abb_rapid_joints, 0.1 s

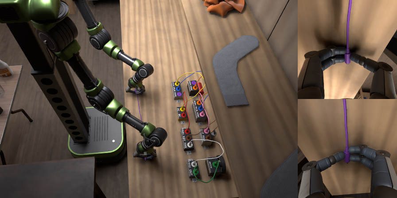R joints 37 17 65 -26 -111 -40, 400 -525 -2, 3 -5 -100, 100 1 3, 6, tips 0 -13 126, 12 10 129, -12 11 130. L joints -40 15 68 25 -113 48, 377 -72 -2, 2 5 -100, -100 -6 -2, 6, tips 0 13 126, 12 -10 129, -12 -11 130. Torso joints 752. Base. Camera 374 -1011 1284, 5 57 -82, 100 -10 0
T_ROB_R: MoveAbsJ [37.2,17.3,65.0,-26.0,-111.1,-39.6], vmax, fine, tool0;
T_ROB_R: g_MoveTo 6.3;
T_ROB_R: Set_thumb [0.0,-12.8,126.4];
T_ROB_R: Set_index [11.5,10.5,129.3];
T_ROB_R: Set_middle [-11.5,10.7,129.8];
T_ROB_L: MoveAbsJ [-39.6,15.2,67.8,25.5,-112.8,47.6], vmax, fine, tool0;
T_ROB_L: g_MoveTo 6.3;
T_ROB_L: Set_thumb [0.0,12.9,126.4];
T_ROB_L: Set_index [11.5,-10.2,129.0];
T_ROB_L: Set_middle [-11.5,-10.8,129.6];
Set_torso [751.5];
Set_base [0.0,0.0,0.0];

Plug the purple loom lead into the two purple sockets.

T_ROB_R: MoveAbsJ [37.8,15.3,69.4,-25.2,-111.2,-40.5], vmax, fine, tool0;
T_ROB_R: g_MoveTo 0.0;
T_ROB_R: Set_thumb [0.0,9.3,108.4];
T_ROB_R: Set_index [11.5,-8.5,117.3];
T_ROB_R: Set_middle [-11.5,-9.2,115.9];
T_ROB_L: MoveAbsJ [-40.6,13.8,71.0,24.4,-112.5,48.9], vmax, fine, tool0;
T_ROB_L: g_MoveTo 0.0;
T_ROB_L: Set_thumb [0.0,-9.3,107.8];
T_ROB_L: Set_index [11.5,8.8,117.0];
T_ROB_L: Set_middle [-11.5,9.2,116.6];
Set_base [-0.1,-0.1,0.0];
